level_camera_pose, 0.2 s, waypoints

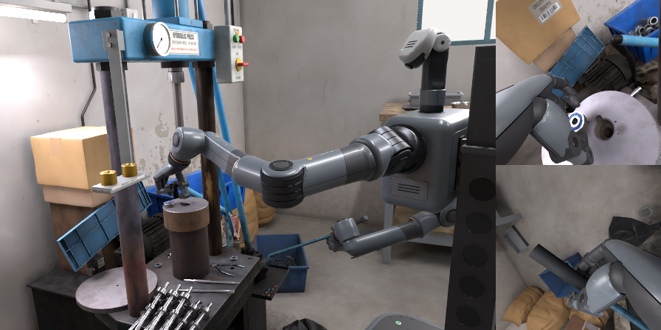R 322 655 1467, -18 0 98, 20 98 4, 18, tips 17 30 123, 25 64 124, 6 64 124, -14 64 121. L -240 387 1167, 7 100 6, 84 -2 -55, 24, tips 18 -18 107, 26 -74 109, 6 -44 74, -13 -40 67. Base. Camera 1168, -1 24 97, 100 4 0
R581664617482500598520598504018t500500500i500500500m500500500r500500500 L440597542507600506584498445024t500500500i500500500m500500500r500500500 B500500500

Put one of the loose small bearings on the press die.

Ri500501501 L449595544501600502587500451022t499500500i500501500m500500501r500500499
